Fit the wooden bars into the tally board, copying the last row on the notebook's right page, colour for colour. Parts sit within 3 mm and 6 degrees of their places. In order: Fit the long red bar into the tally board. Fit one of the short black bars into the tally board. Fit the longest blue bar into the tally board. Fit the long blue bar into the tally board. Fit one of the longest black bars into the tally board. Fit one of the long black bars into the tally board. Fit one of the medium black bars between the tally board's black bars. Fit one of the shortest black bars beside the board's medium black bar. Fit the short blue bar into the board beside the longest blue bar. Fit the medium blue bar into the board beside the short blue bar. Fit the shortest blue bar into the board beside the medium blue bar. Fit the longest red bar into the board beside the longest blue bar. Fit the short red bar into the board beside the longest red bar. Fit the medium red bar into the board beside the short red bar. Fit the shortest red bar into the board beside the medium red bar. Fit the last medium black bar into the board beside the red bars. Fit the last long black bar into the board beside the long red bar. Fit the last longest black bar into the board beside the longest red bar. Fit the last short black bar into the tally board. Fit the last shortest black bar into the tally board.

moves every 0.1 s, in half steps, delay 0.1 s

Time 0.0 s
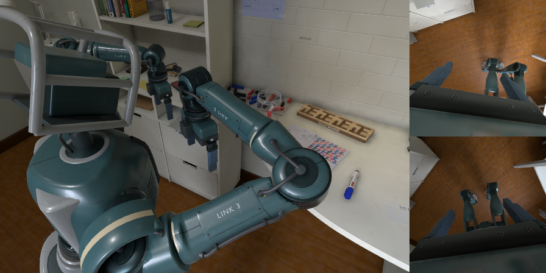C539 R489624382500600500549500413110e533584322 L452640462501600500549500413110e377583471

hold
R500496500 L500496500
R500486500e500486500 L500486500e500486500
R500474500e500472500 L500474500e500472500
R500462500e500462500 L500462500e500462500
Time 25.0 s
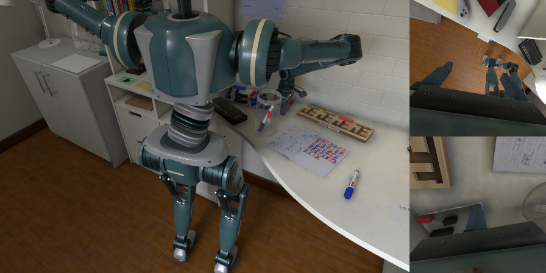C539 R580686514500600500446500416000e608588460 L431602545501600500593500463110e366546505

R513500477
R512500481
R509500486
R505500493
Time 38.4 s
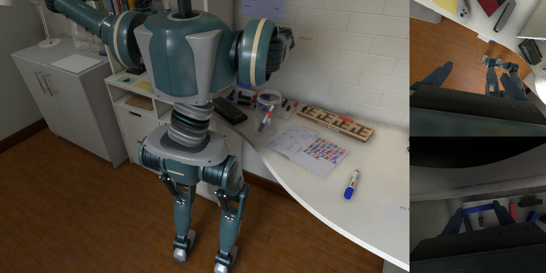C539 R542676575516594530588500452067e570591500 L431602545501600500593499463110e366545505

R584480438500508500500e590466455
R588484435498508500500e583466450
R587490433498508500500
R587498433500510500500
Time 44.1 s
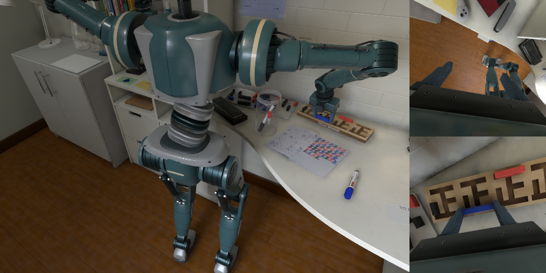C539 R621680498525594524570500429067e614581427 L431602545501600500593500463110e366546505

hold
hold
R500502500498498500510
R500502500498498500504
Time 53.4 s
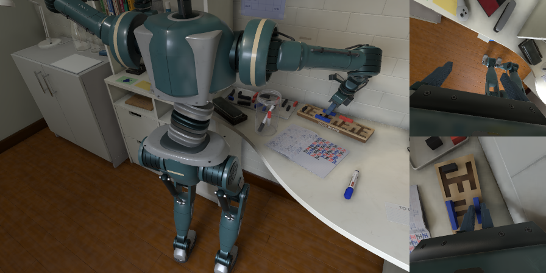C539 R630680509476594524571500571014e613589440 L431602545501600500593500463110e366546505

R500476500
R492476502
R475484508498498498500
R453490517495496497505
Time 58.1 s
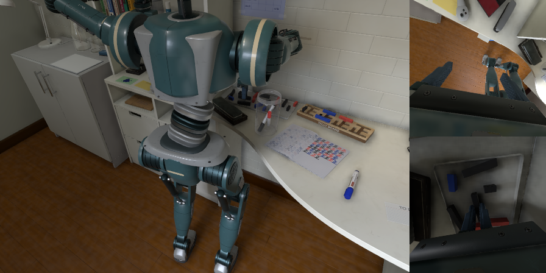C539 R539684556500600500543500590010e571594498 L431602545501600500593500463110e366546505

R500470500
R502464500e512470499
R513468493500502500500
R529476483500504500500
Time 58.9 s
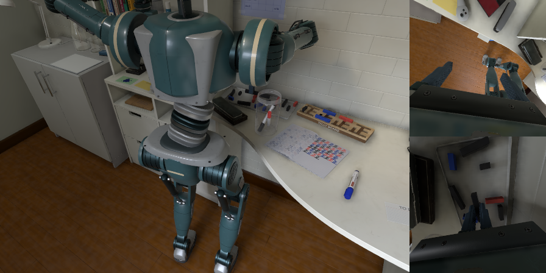C539 R551673548500600501549500587010e588583489 L431602545501600500593499463110e366546505

R582496446498512500500e557484446
R582500446498512500500
R582500446500512500500
R582500444500512500500
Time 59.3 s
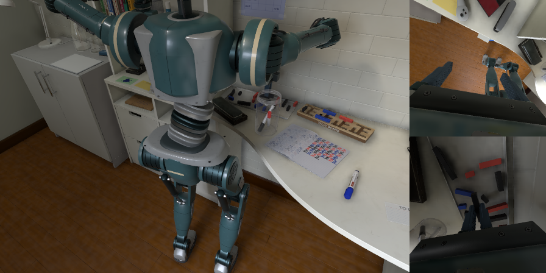C539 R569672536499600500557500582010e600580476 L431602545501600500593499463110e366546505

R582500446500512498500e542488433
R582502446500510498500e534490441
R582504446500512500500e531494438
R582508446498512500500e528498434
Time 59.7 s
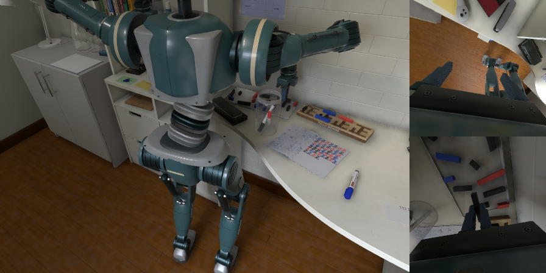C539 R587672524500600500563500577010e608578461 L431602545501600500593499463110e366545505

R580510447500512500500e523500439
R575508452500510498500
R555506463500508498500
R534506476
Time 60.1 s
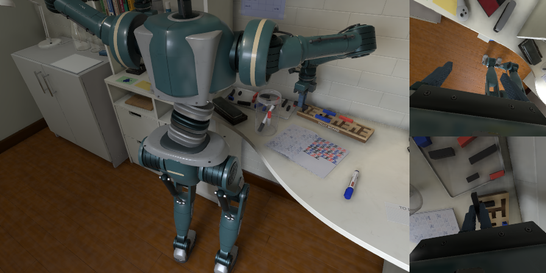C539 R603674513500600500570500572010e612579450 L431602545501600500593500463110e366546505

R516506490500502500500
R506506499
hold
hold
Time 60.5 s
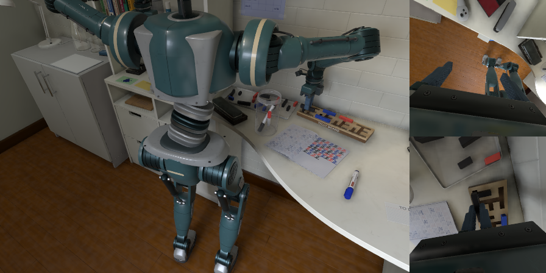C539 R606675511500600500571500571010e612579449 L431602545501600500593500463110e366546505

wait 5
R500502498
R502502498500502500500
R502504498
R502504498
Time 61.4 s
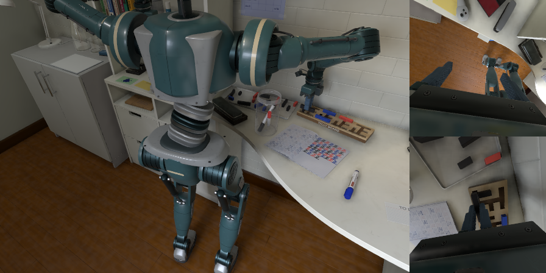C539 R606676511500600500571500570010e612579448 L431602545501600500593500463110e366546505

R500508500
R500512500
R500514500
R500514500
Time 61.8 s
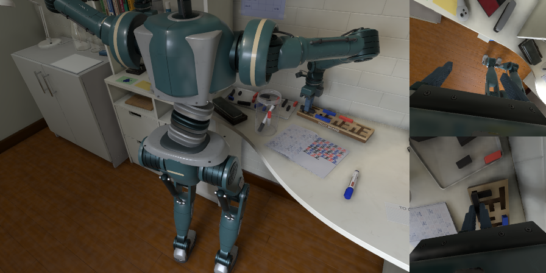C539 R606678511500600500571500570010e612581449 L431602545501600500593500463110e366546505

R500514500
R500514500
R500510500
R500508500
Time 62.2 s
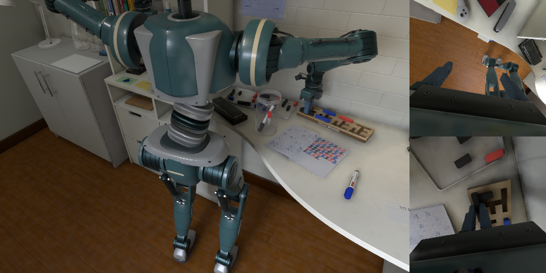C539 R606681511500600500571500570010e612582450 L431602545501600500593500463110e366546505

hold
hold
hold
R500502500500500500510
R500502500500500500504
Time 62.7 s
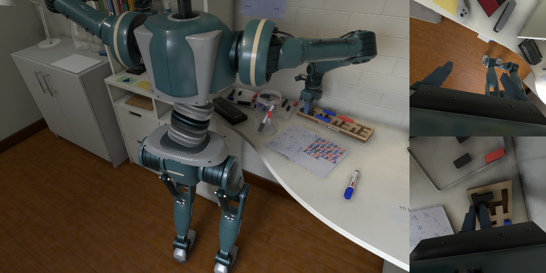C539 R606681511500600500571500570010e612582450 L431602545501600500593500463110e366546505

R500498500
R500490500
R500482500
R500474500
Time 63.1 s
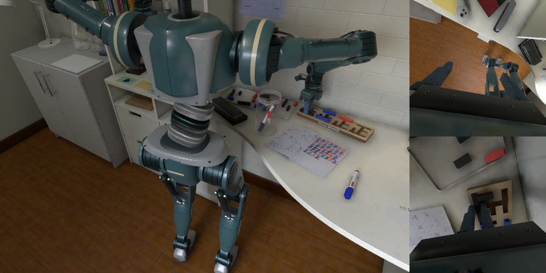C539 R606680511500600500571500570014e612581450 L431602545501600500593500463110e366546505

R491476506500498500500
R477484516500496502500e497488515
R454488533503494503540
R431488549503490503540
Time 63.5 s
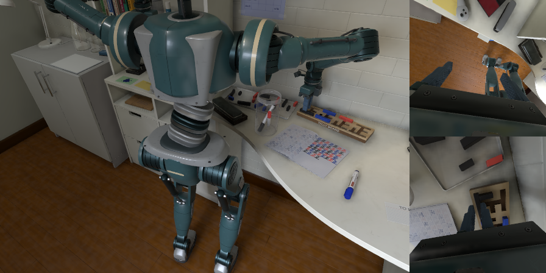C539 R603676513499600501570500571014e611579452 L431602545501600500593500463110e366546505

R415488558503486505540
R411492561503486505537
R411496561505488505500e471504564
R411500561505488505500e466502567
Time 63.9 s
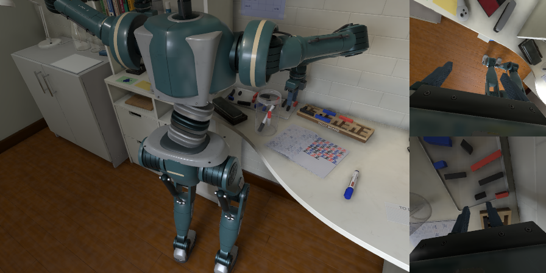C539 R585674526496600503563500578047e607580464 L431602545501600500593500463110e366546505

R411500561503486505500
R411502561503486505500
R411500561505486505500
R411500559506486507500
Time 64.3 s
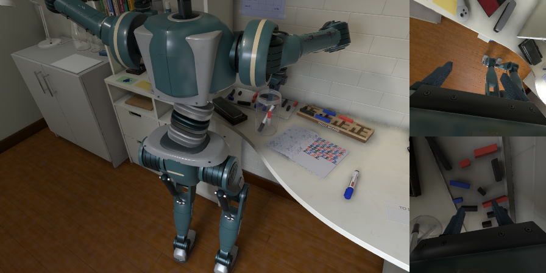C539 R566674539492600505555500584061e598583478 L431602545501600500593500463110e366546505

R411500561504486507500e445516558
R411502561503488505500e438514559
R411504561503488505500e432520554
R413508561503486505500e429526549
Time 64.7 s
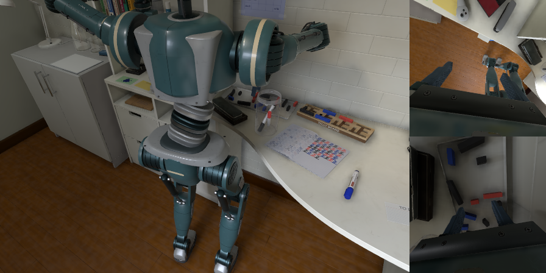C539 R547674552487599507546500589061e585587491 L431602545501600500593500463110e366545505

R415510558503486505500e422528546
R415510558503488505500e419530539
R429508549503490505500e425526531
R452508531503494503500
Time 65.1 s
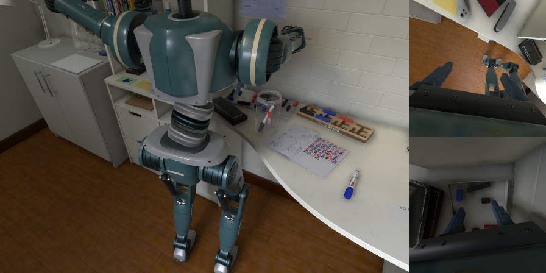C539 R529676565482598507537501593061e568593500 L431602545501600500593500463110e366545505

R477506517502496502500
R491506506
R498504502
hold
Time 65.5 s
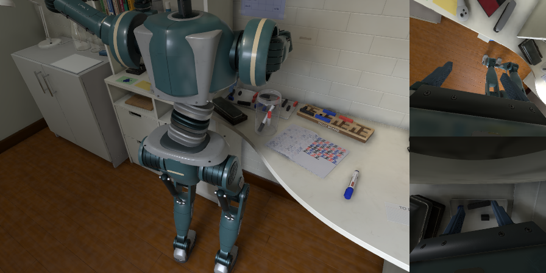C539 R524677568480598507535500594061e563595501 L431602545501600500593500463110e366545505

hold
hold
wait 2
R500510500500502500500
R500520502500504500500
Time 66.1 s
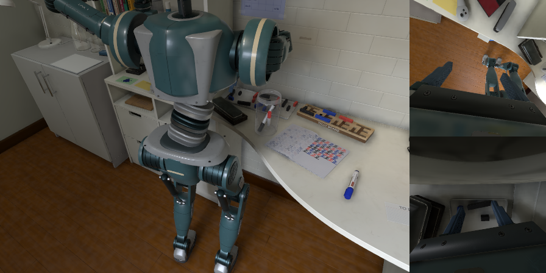C539 R524678568480598507535500594061e563596501 L431602545501600500593500463110e366545505

R498526500
R500526500
R500520500
R500512500
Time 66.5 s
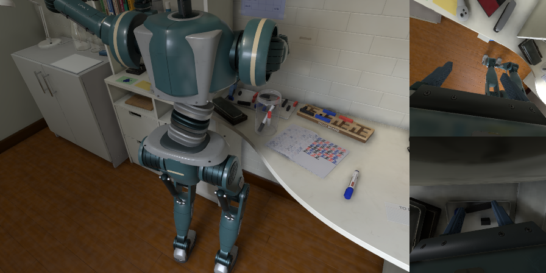C539 R524684568480598507537500593061e561599501 L431602545501600500593500463110e366545505

hold
R500502500500500500460
R500502500500500500460
R500500500500500500460
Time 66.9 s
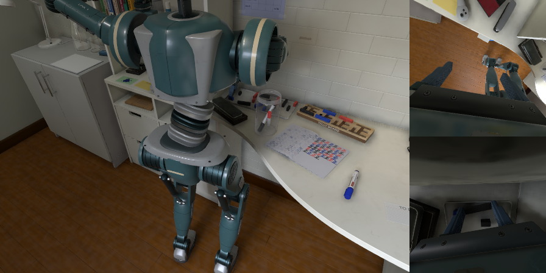C539 R524684568480598507537500593058e560600501 L431602545501600500593500463110e366545505

R500500500500500500490
R500498500500500500490
R500492500500500500490
R500482500
R500470500
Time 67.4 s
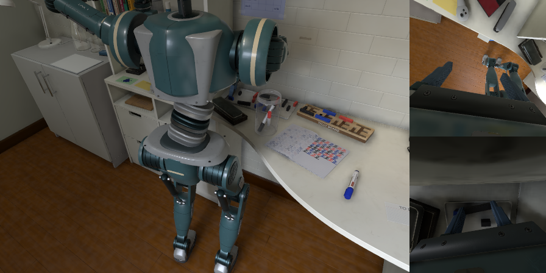C539 R524683568481598507536500593057e561599501 L431602545501600500593500463110e366545505

R504464499500502500500
R517470492500510500500
R533476484500520500500e547470489
R563478469500536500500e574462475
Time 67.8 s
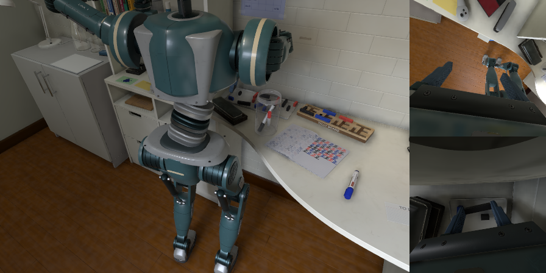C539 R526677567481598509541500591057e568593500 L431602545501600500593500463110e366545505

R587476458500552500500e590458461
R598482451500560502500e593462448
R598488451498560502500e578464447
R600496451498560500500
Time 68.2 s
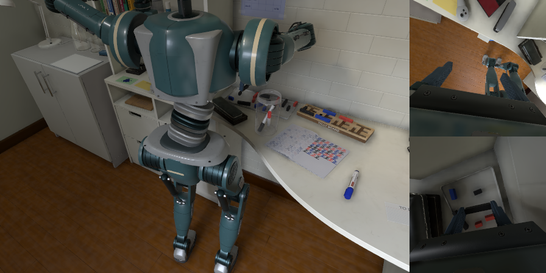C539 R544672558486598516572500569057e587585489 L431602545501600500593500463110e366546505

R602498452500562500500
R601502450500562500500
R601500450500562500500
R601500450498562500500e544484441
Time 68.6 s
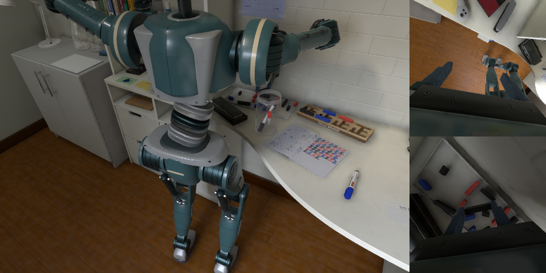C539 R566672547494598520595500530057e600581476 L431602545501600500593499463110e366546505

R601500450498562500500e538484442
R601502450500562500500e533490445
R601504450500562500500
R603504450500562500500
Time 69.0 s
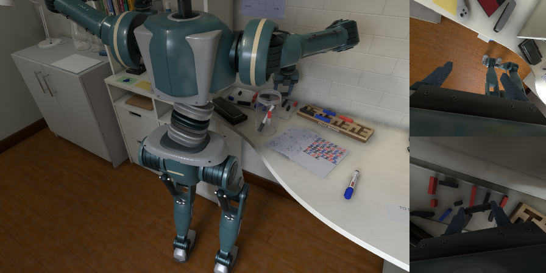C539 R588672536503598521599500484057e607579463 L431602545501600500593500463110e366546505

R603508450500562498500
R600508451500560498500e515498460
R592508454500556500500
R568506466500542500500
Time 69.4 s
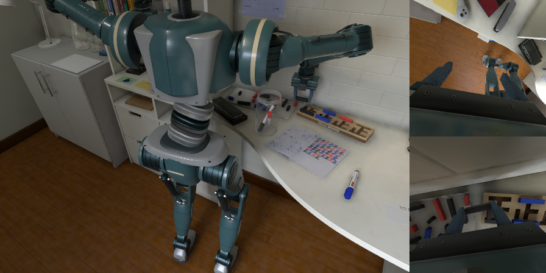C539 R610674526512598517581500442057e611579453 L431602545501600500593500463110e366545505

R542504478498526500500
R521504491
R506506499500502500500
hold
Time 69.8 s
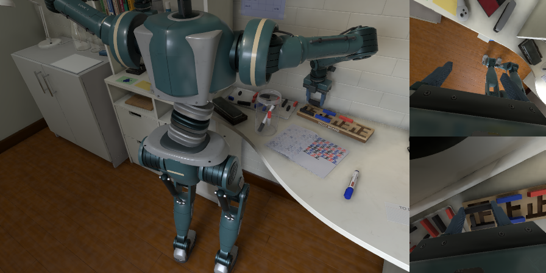C539 R618675522514598514570500429057e612580451 L431602545501600500593500463110e366546505

hold
hold
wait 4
R500506500
R500514500500502498500
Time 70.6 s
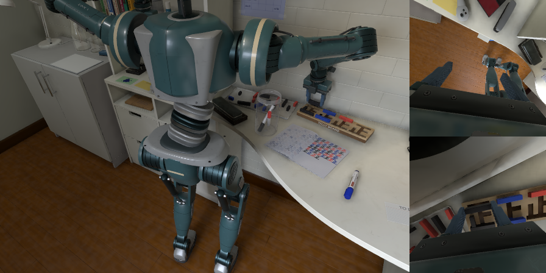C539 R618675522514598515570500429057e612580451 L431602545501600500593500463110e366545505

R500518500
R500518500500500500500
R500516500
R500514500
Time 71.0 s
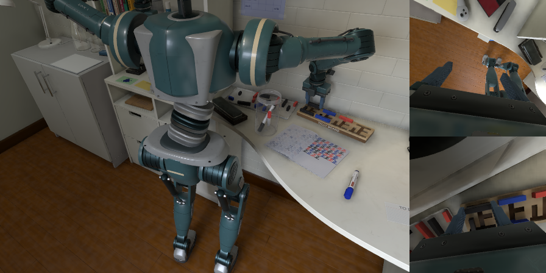C539 R618679522515598514570500429057e611582453 L431602545501600500593500463110e366545505

R500510500
R500508500
hold
hold
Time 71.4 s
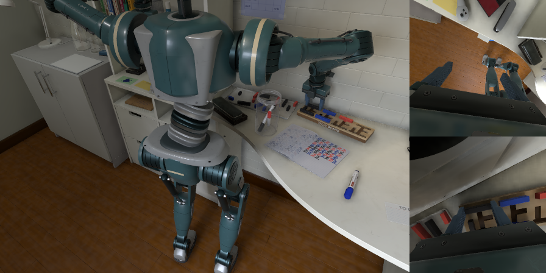C539 R618681522515598514570500429057e611583453 L431602545501600500593500463110e366545505

hold
R500502500500500500510
R500502500500500500504
R500498500
R500490500
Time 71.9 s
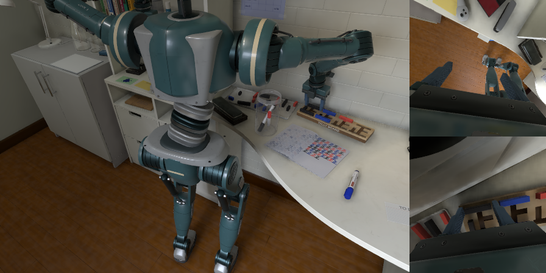C539 R618681522515598514570500429061e611583453 L431602545501600500593500463110e366545505

R500480500
R500474500
R492474502
R476482503498502502500e499484506
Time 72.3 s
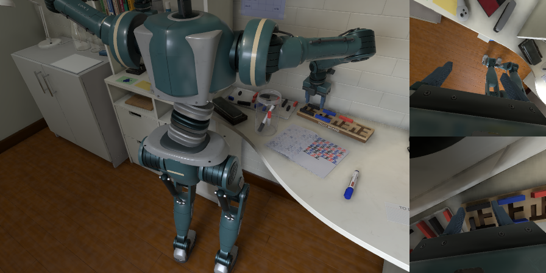C539 R617676522515598514570500429061e611581451 L431602545501600500593500463110e366545505

R452486505495502505460
R424488509494504508460
R408492511492504508460
R402498512492504508500
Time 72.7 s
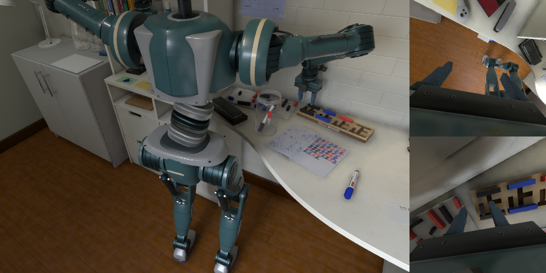C539 R603674524510599510568500427042e610579456 L431602545501600500593500463110e366545505

R402504512492504508500e482502545
R402506512492504510500e480502546
R404508510492504510500e476506548
R408514509492504510500e475512545
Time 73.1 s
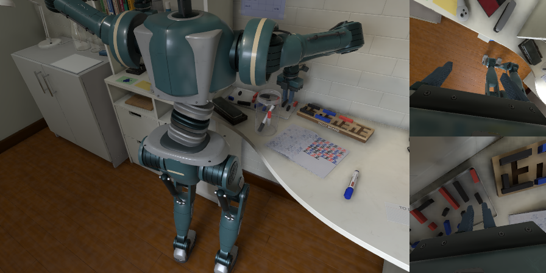C539 R582675526504600504566500425020e606580466 L431602545501600500593500463110e366545505

R424516507494504508500e476514540
R448514506495502505500
R474510504
R490506502
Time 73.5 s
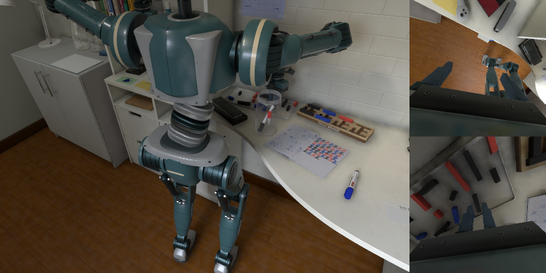C539 R570677527500600500565499424020e602582473 L431602545501600500593500463110e366546505

R498506500
hold
hold
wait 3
R502508500500496500500
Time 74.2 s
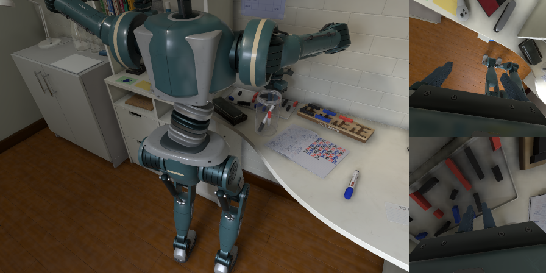C539 R569678527500600500565500424020e601583473 L431602545501600500593500463110e366546505

R504518499500492500500
R504526499
R502528500
R500522500
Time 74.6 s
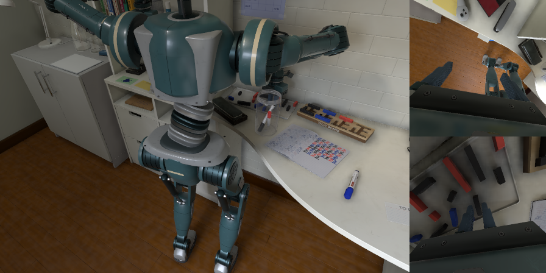C539 R570683527500600500567500426020e601586474 L431602545501600500593500463110e366546505

R500512500
hold
hold
R500500500500500500480
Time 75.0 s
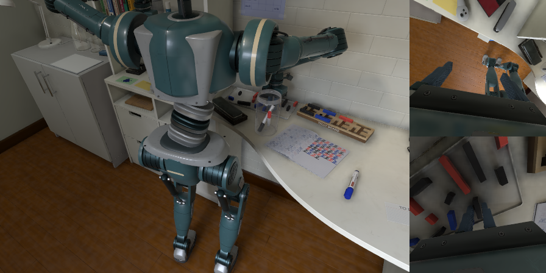C539 R570685527500600500568500426020e600587474 L431602545501600500593500463110e366546505

hold
hold
hold
hold
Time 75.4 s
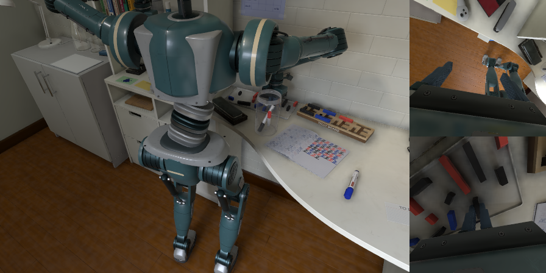C539 R570685527500600500568500426010e600587474 L431602545501600500593500463110e366546505

R500492500
R500482500
R500470500
R502464500
R512466497
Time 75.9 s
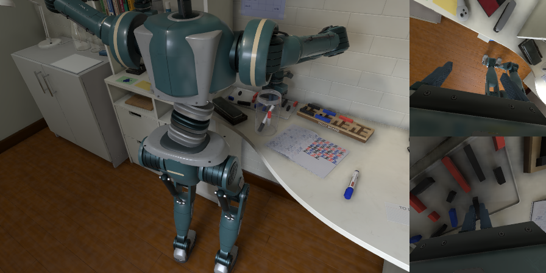C539 R570680527500600500568500426010e602584473 L431602545501600500593500463110e366546505

R525472494
R551474488500498500500e521478466
R572474482e525478457
R583484479500498500500e526486451
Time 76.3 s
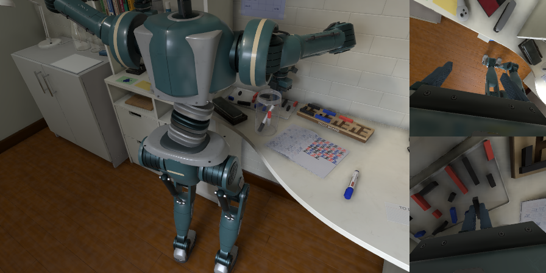C539 R578674525500600500568500427010e606579466 L431602545501600500593500463110e366545505

R587496476e521496456
R589500478500498500500
R587504476500498500500
R583508477500498498500
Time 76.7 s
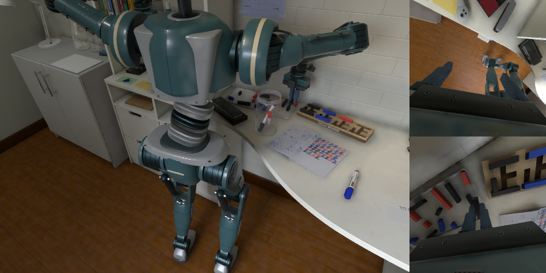C539 R597672520500600500569500428010e610579456 L431602545501600500593500463110e366545505

R578512480500498498500
R558510485
R537508490500498500500
R518506496
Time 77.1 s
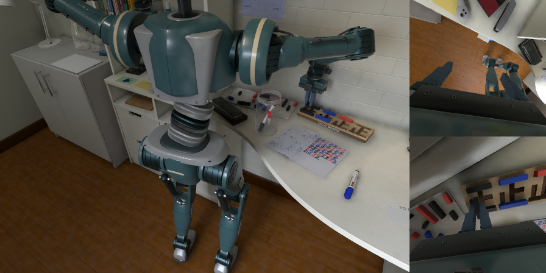C539 R611675516500600500570500429010e611581452 L431602545501600500593500463110e366545505

R504506501
R498504502
hold
hold
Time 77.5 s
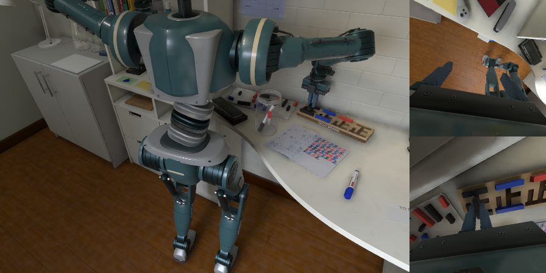C539 R612676516500600500570500429010e611581452 L431602545501600500593500463110e366545505

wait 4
R500502500
R500506498
R500508498
R500510500
R500514500e497498507
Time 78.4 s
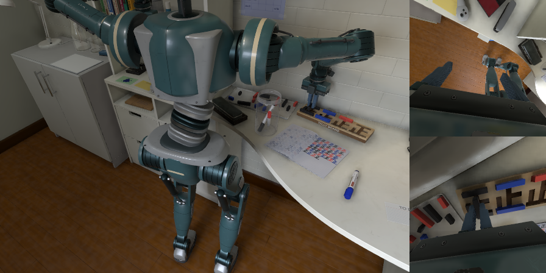C539 R612677516500600500570500429010e611582453 L431602545501600500593500463110e366545505

R500516500
R500514500
R500512500
R500510500
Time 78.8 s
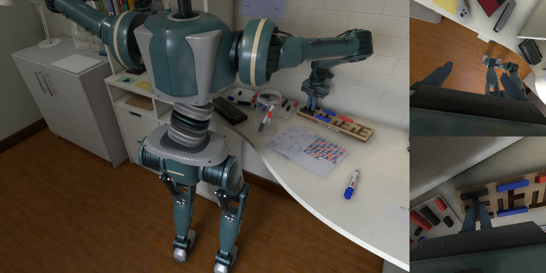C539 R612680516500600500570500429010e610583454 L431602545501600500593500463110e366545505

R500508500
R500506500
R500502500
hold
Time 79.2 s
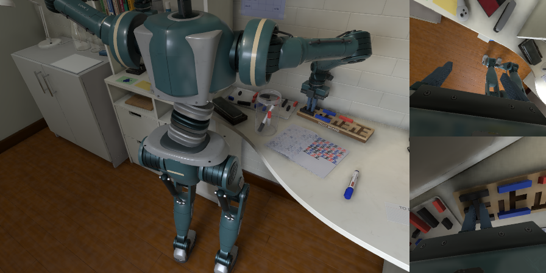C539 R612681516500600500570500429010e610583455 L431602545501600500593500463110e366545505

hold
R500502500500500500510
R500502500500500500504
R500498500
R498490500
